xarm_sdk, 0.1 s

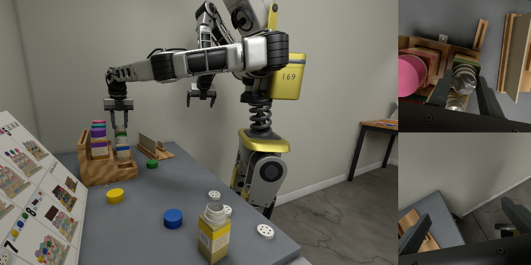R 254 -164 253, 12 -64 -76, -98 -19 0, 110. L 593 16 165, 7 -12 -99, -86 -50 0, 37. Base. Camera 219 773 344, 3 -97 -25, -100 -5 4
right.set_servo_cartesian([254.5, -164.2, 252.6, 179.8, -40.5, -78.7])
right.set_gripper_position(850)
left.set_servo_cartesian([593.0, 16.2, 164.9, -179.8, -7.9, -59.7])
left.set_gripper_position(285)
base.move(0.0, 0.0, 0.0)

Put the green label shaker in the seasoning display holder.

left.set_servo_cartesian([593.0, 17.2, 161.9, -179.9, -7.9, -59.7])
left.set_gripper_position(208)
